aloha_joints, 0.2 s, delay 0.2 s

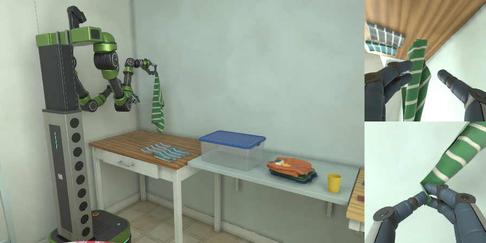R joints -24 29 126 -58 -72 -126, 661 -131 1376, 86 -11 -50, -32 66 -68, 0, tips 0 -3 140, 12 7 145, -12 6 144. L joints 2 21 101 25 -71 -149, 668 100 1117, 16 -68 -72, 97 23 0, 39, tips 0 28 146, 12 -28 147, -12 -28 147. Torso joints 718. Base. Camera -1059 -1561 1400, 81 55 -20, 56 -83 -2
[0.031, 0.375, 1.770, 0.435, -1.244, -2.592, 0.31, 0.000, 0.028, 0.146, 0.012, -0.028, 0.147, -0.012, -0.028, 0.147, -0.414, 0.502, 2.191, -1.014, -1.261, -2.202, 0.00, 0.000, -0.003, 0.140, 0.012, 0.007, 0.145, -0.012, 0.006, 0.144, 0.718, 0.000, 0.000, 0.000]

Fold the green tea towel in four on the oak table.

[0.029, 0.372, 1.771, 0.440, -1.240, -2.586, 0.31, 0.000, 0.028, 0.145, 0.012, -0.028, 0.147, -0.012, -0.027, 0.147, -0.417, 0.500, 2.190, -1.034, -1.273, -2.156, 0.00, 0.000, 0.011, 0.133, 0.012, -0.009, 0.137, -0.012, -0.008, 0.137, 0.718, 0.000, 0.000, 0.000]
